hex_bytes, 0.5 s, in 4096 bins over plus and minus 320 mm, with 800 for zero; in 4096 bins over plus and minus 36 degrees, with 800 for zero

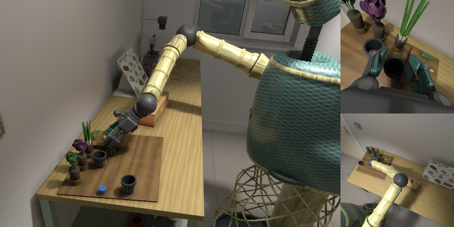R -220 636 925, -68 72 -12, -18 0 98, 57. Base. Camera 735, 4 47 88, 100 -8 0

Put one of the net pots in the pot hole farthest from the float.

8669155C57A880C85C804800800800
